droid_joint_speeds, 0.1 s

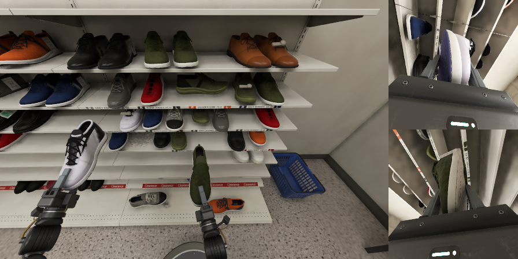R joints -4 12 -74 97 62 9 -85, 396 -30 745, 97 22 11, 11 2 -99, 55. L joints -28 64 -33 110 68 9 -40, 413 506 873, 97 2 24, -24 -1 97, 59. Torso joints 672. Base. Head 0 42. Camera 134 1 1375, 74 0 -67, 0 -100 0

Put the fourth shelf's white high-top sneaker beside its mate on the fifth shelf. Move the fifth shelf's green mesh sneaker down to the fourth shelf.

[0.14, -0.04, 0.10, -0.14, -0.10, -0.06, 0.10, 0.59, 0.33, -0.09, 0.01, -0.14, -0.28, -0.11, 0.01, 0.55, 0.000, 0.000, 0.000, 0.00, 0.00, 0.00]
